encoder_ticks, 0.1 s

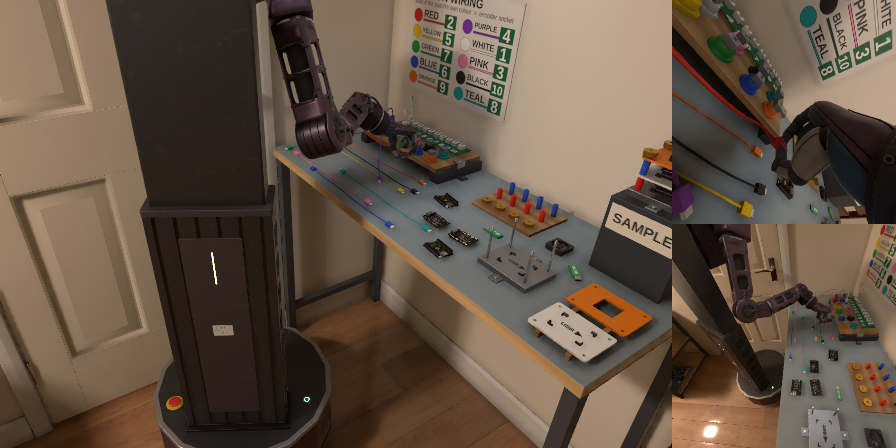R joints -31 11 27 114 -30 -71 53, 191 -471 876, -21 -34 -92, 39 -89 24, 0, tips 14 29 91, 16 45 93, 5 38 52, -8 36 46, -18 35 42. Torso joints 808. Base. Camera -1053 -221 1446, 85 -4 -53, -4 -100 1
1695,2170,2353,3349,1707,1244,2647,0,14,29,91,16,45,93,5,38,52,-8,36,46,-18,35,42,808,0,0,2048

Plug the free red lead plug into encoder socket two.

1642,2216,2378,3333,1847,1255,2597,0,16,49,79,20,26,78,5,38,52,-9,36,46,-18,34,43,808,0,0,2048
